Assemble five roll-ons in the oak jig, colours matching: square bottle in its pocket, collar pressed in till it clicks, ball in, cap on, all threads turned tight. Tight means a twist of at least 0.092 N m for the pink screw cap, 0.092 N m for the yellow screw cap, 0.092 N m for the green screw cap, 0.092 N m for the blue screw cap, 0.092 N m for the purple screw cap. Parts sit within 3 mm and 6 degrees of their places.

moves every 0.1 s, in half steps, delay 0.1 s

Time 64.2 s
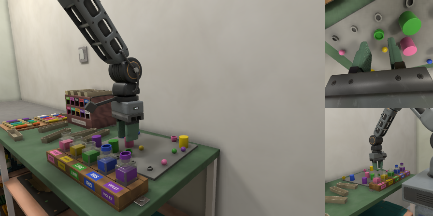C510 R476546381500600499433500574034e439436335

R498536500
R500546500
R500546498
R500532498
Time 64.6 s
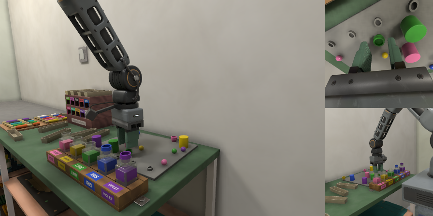C510 R476554381499600499433500574034e442440338

R500516500
hold
hold
R500500500500500500466
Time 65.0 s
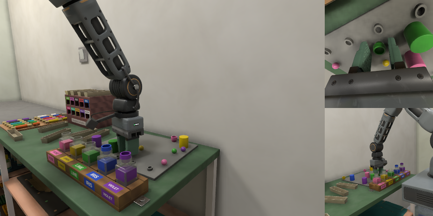C510 R476557381499600499433500574034e443441339

hold
hold
hold
hold
hold
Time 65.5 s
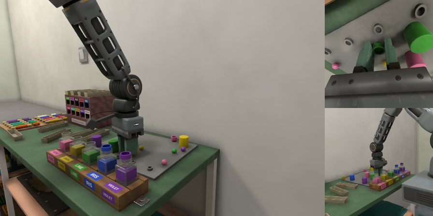C510 R476557381499600499433500574022e443442339

hold
hold
R500472500
R498444498
R481432480500498500500
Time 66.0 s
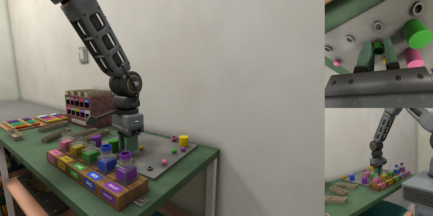C510 R475551381500600500433500574022e440438337

R465434461500494500500
R452444446500490500500
R443456438500490500500
R441466436500490502500
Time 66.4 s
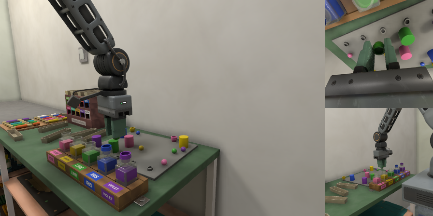C510 R466539370500600500428500570022e430427324

R445472438498490502500
R458488453
R473502472500496500500
R488506488
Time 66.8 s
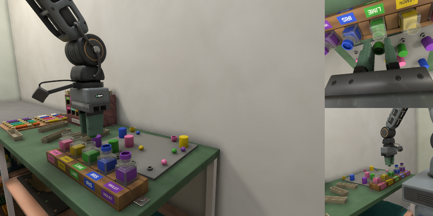C510 R457536360500600500425500566022e422423315

hold
hold
hold
R500508502
R500516502
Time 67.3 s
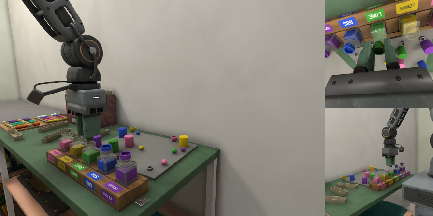C510 R456536359500600500425500566022e422423315

R500518502
R500516500
R500516498
R502514500
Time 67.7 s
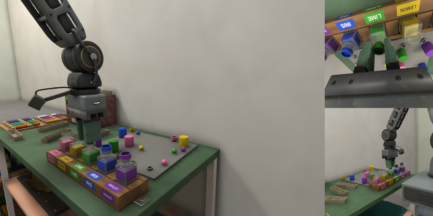C510 R456540359500600500425500566022e424424318

R500512500
R500516500
R498526500
R498534500498500502500
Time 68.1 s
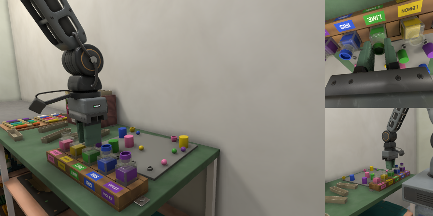C510 R456541359500600500425500566022e425424318

hold
hold
R500518498498500502513
R500506500
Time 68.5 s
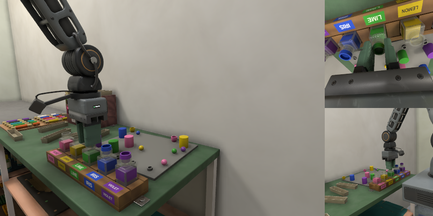C510 R456541359500600500425500566022e425424318

R500502500
hold
hold
hold
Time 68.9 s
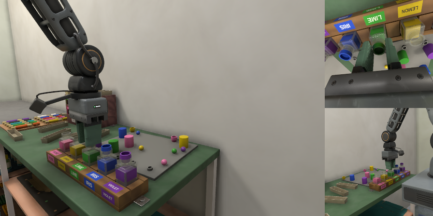C510 R456541359500600499425500566034e425425319

hold
hold
R500472502
R502450513
R507460548
